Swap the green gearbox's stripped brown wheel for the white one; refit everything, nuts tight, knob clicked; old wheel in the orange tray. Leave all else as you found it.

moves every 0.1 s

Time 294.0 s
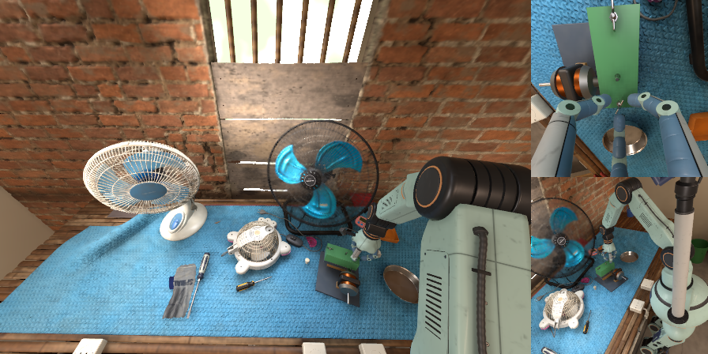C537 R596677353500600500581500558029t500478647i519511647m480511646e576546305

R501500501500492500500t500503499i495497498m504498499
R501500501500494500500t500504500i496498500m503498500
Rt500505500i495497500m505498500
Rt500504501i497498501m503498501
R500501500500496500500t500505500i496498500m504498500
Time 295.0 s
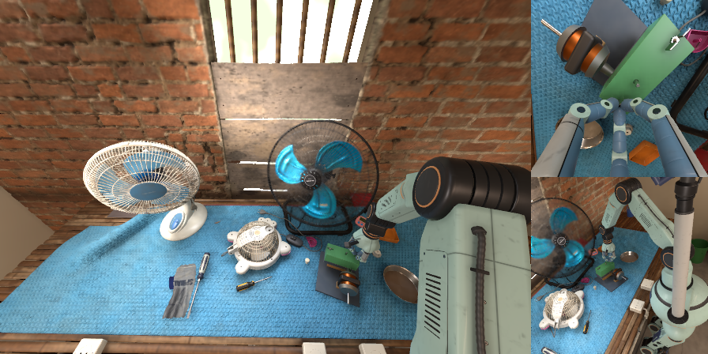C537 R596677354500600500513500599003t500490646i507507646m492505645e576546306

R499500499500448500500t500508496i491492494m508495495
R499500500500447500500t500506497i493493495m506496496
R499499500500446500500t500506497i492493495m507496496
R500499499500447500500i493493495
R500499499500447500500i494494496m506496496
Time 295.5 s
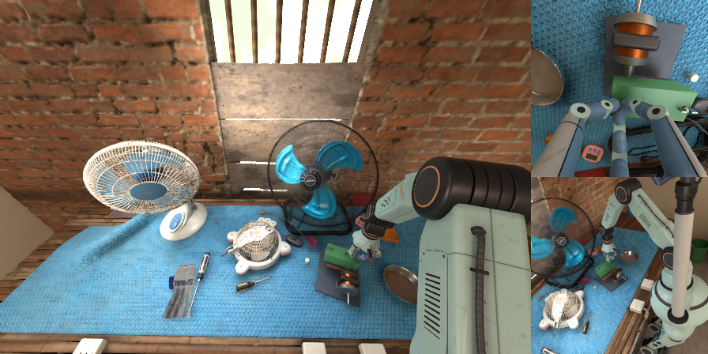C537 R596677353500600500423500564001t500491645i506506645m493504644e575546305

R500499499500446500500
R500499500500448500500
R500499500500448500500m506497497
R501500500500447500500
R501500500500447501500
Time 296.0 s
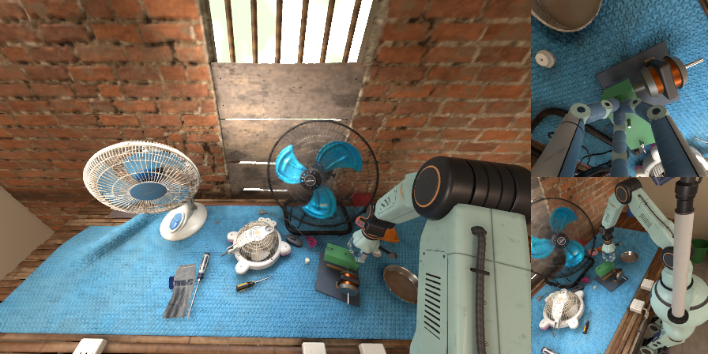C537 R596677353500600500405500468001t500491645i506506645m493504644e575546306

R500499500500451501500
R500499500501469500500
Rt500505498i495494497m505497497
R500500501500499500500
Rm504497497
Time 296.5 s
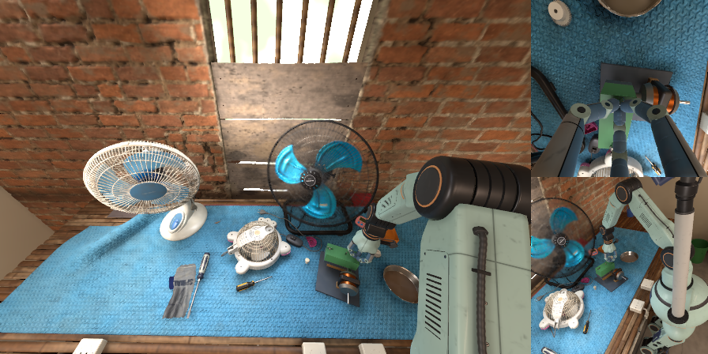C537 R596677353500600500430500428001t500491646i506506645m494504645e575546305

Rt500504498i496495497m503498498
Rt500502499i498496498m502499499
R500499501t500501500i499499500m501499500
R501499502t500499500i501500500m499500500
Rt500497500i503501500m497501500
R500500501500504500500t500495500i505502500m496502500
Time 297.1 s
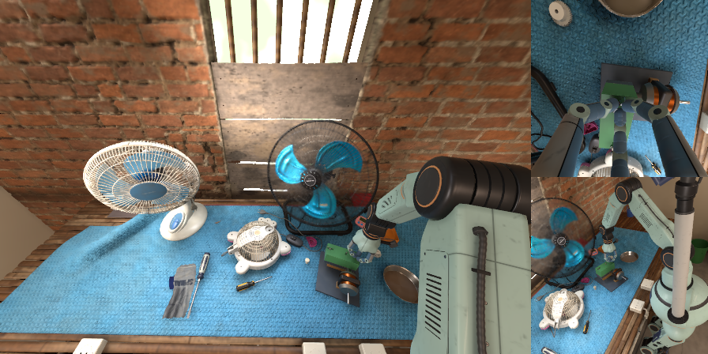C537 R596676353500600500430500429006t500489646i508509646m492506645e576546305

R500500501500523500500t500488500i512504500m488506500
R501500500500544500500i514504500m486507501
R500500500500553500500i510502500
R500500500500555500500t500497501i504500501m495502502
R500500500500554499500i500500501m501499501
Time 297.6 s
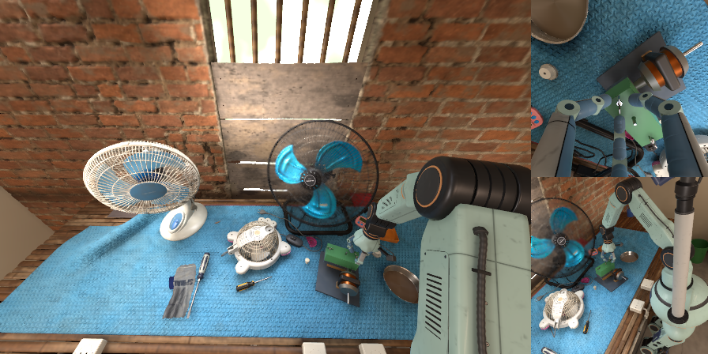C537 R596676353500600500400500496031t500478646i521512646m478513646e576546305

R500500500499554500500
R500500500500553500500i499500500
R500500500500553500500
R500500500500555500500
R500500500500554500500
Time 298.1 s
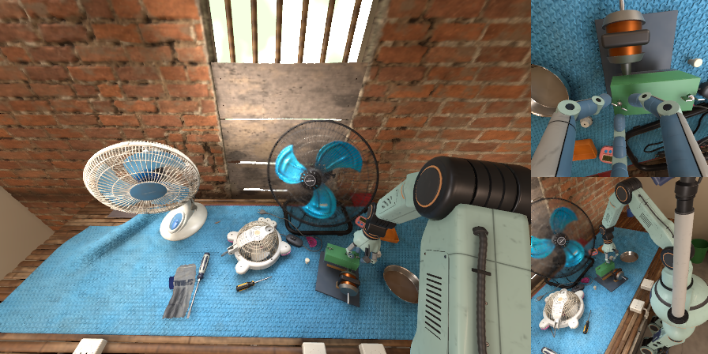C537 R596676353500600500455500589029t500477647i520512647m480511647e575546305

R500500500500555500500
R500500500500554500500
R500500500499554500500
R500500500499554500500
R500500500500553500500
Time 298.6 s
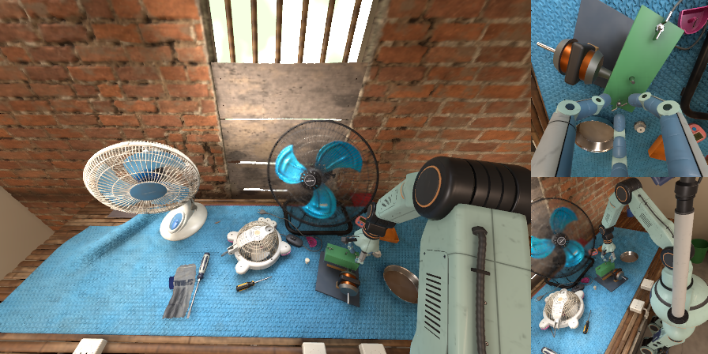C537 R596676353500600500545500589029t500477647i520512647m481511647e575546305

R500500500500550500500
R500500500500532500500
hold
hold
hold
R501500500500501499500t500512500i490494500m510494500
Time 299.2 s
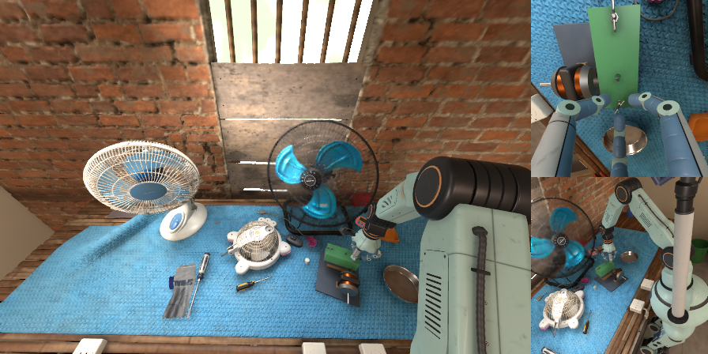C537 R596676353500600500581500558029t500477647i520512647m481511647e576546305

R501500500500503499500t500504498i496497498m505497498
Rt500504500i497498500m504498500
Rt500505500i496497500m505497500
Rt500504501i497499501m503498501
R500501500501496500500t500505500i496498500m504497500
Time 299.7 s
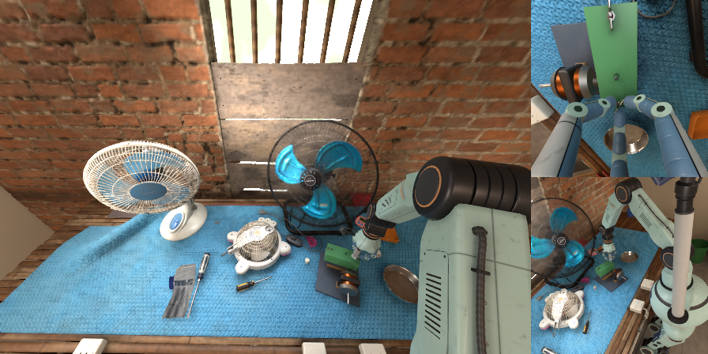C537 R596676353500600500583500556014t500486647i514508647m487508647e575546305

R500501501500477500500t500503499i496498498m504497498
R500500501500456500500t500508496i490494495m511493494
R499500500500447500500t500501500i498498500m501499500
R499500499500446500500i500498500m499501501
R499499500500445500500t500504498i498496498m503498498
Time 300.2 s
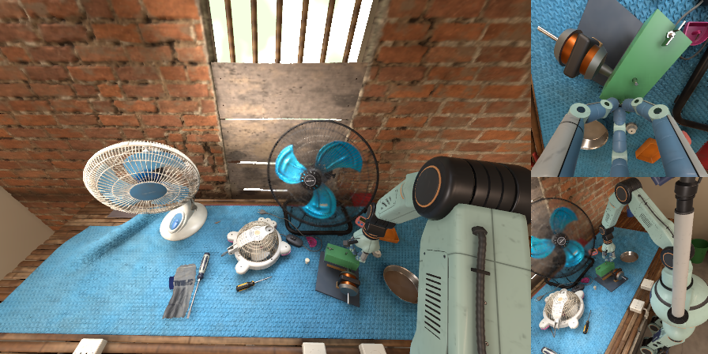C537 R596677354501600501521499598005t500489647i508508646m492505646e575546305

R499500500499446500500t500508496i493492495m509495495
R499500499499446500500t500506497i495494496m506496496
R499500499500446500500i496495497m504497498
R499499499500446500500t500503498i498496498m503498498
R499499499500445500500t500503499m502498499
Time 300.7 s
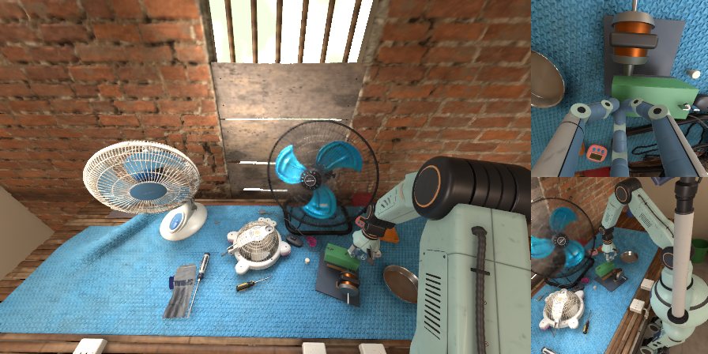C537 R596677353500600500426500567002t500491646i507507645m494504645e575546305

R500500499500446500500i499496499
R500500499500446500500m503498498
R500500499500445500500m503498499
R500500499500444500500t500503498i500497499m501499499
R501500499500445500500t500502499
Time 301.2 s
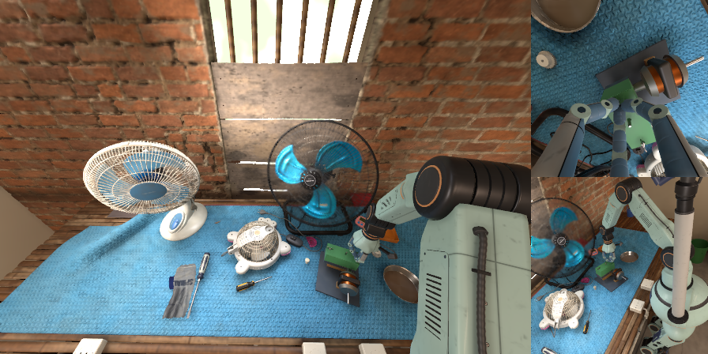C537 R596677353500600501405500469002t500490646i507507646m494504645e575545305

R501500499500450500500i501498500m499500500
R500500500500469500500i500497500m500499500
R500500500500489500500t500504498i499496499m502498499
Rt500503499
Rm501499499
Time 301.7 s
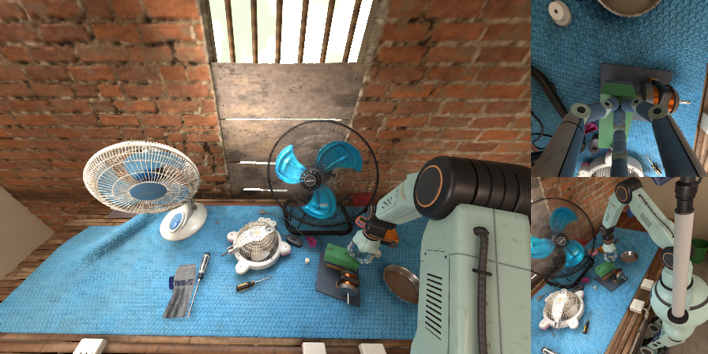C537 R596677353500600500430500428003t500490646i508507646m493504645e575545305

Rt500502499i500498499
R500499501t500501500i500499500m500499500
R501499502t500499500i501501500m499501500
Rt500497500i503501500m497502500
R501500501499503500500t500494500i505502500m495502500
R500500501499523500500t500489500i512504500m488506501
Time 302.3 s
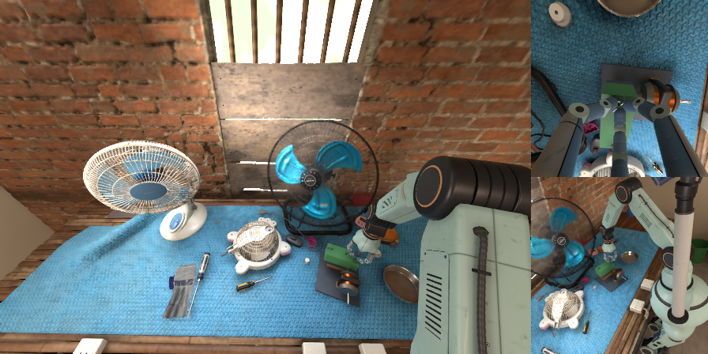C537 R596676353500600500429500430009t500487647i509510646m491506645e575546305

R500500501500543499500i514503500
R500500500500552499500t500494500i509502501
R500500500500554500500i502500501
R500500500500554500500
R500500500500555500500
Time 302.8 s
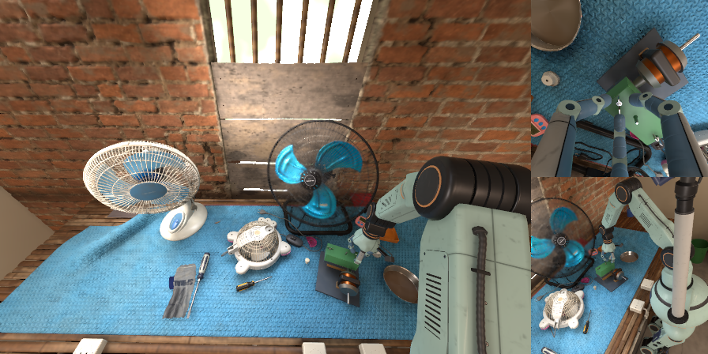C537 R596676353500600500401500516029t500478647i520512647m481511646e575546305

R500500500500555500500
R500500500500554499500
R500500500500554499500
R500500500500554500500
R500500500500554500500
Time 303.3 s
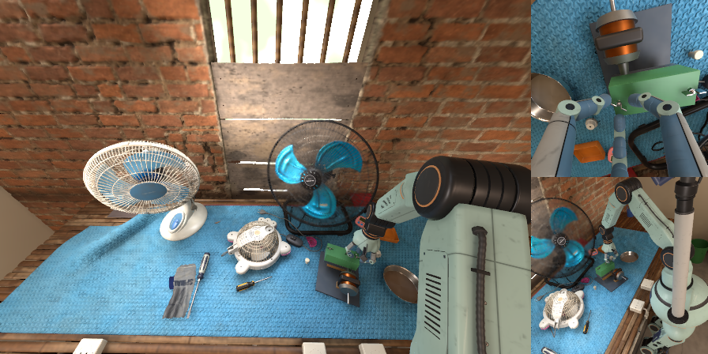C537 R596676353500600500463500593029t500478647i520512647m480511646e575546305

R500500500500555500500
R500500500500555500500
R500500500500555500500
R500500500500554500500
R500500500500550499500
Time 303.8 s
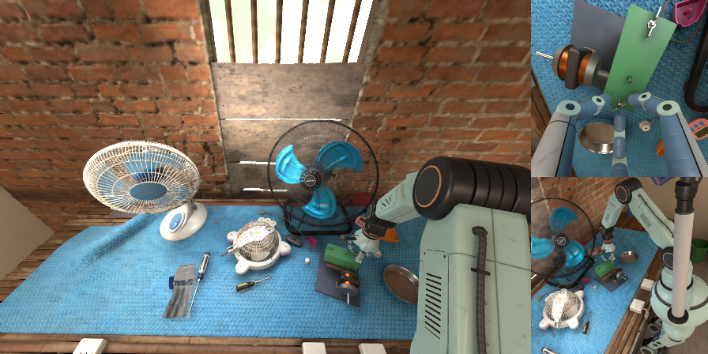C537 R596676353500600500562500579029t500478647i520512647m480511646e575546305

R500500500500531499500
R500500500501510500500
hold
R500500500500500500500
hold
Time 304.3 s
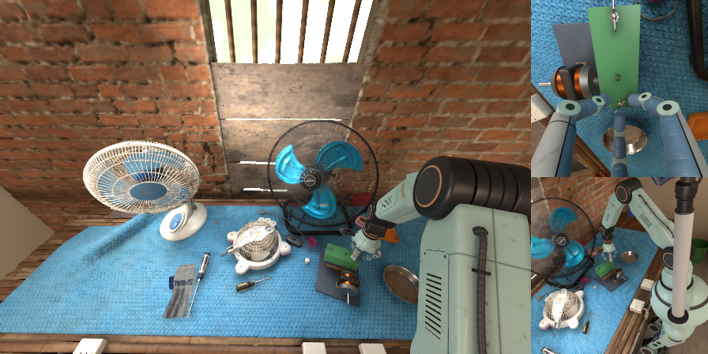C537 R596676353500600500581500558029t500478647i519512647m480511646e575545305

R500500500
R500500500500501500500t500506500i495497500m505497500
R501500500500504500500t500511500i490494500m510494500
R502500501500507500500t500508500i493495500m508496500
R501500501500506500500t500504498i494496497m505497497
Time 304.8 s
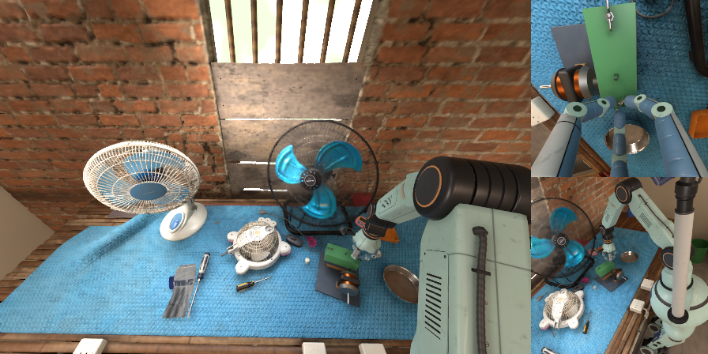C537 R597676353500600500584500554013t500487647i513508647m487507647e575546305

Rt500509496i488493493m511494494
Rt500513494i484490490m515491491
R500501500500496500500i486491492
R500501500500476500500
R499501500500455501500
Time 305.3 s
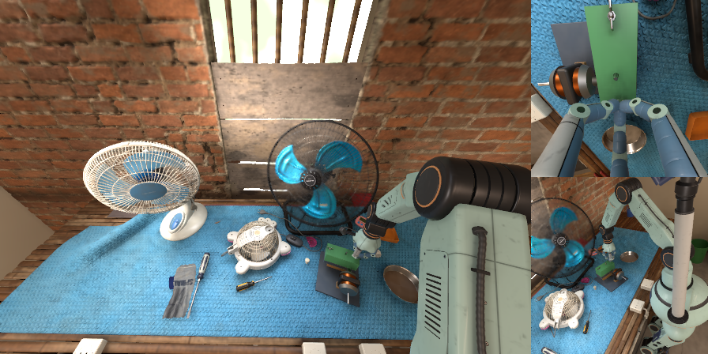C537 R597676354500600500582500558000t500492645i506505643m494504643e575546305

R499501500500446501500t500509495
R499501500500443500500
R499501500500444500500
R499501499500444500500
R499501499500444500500
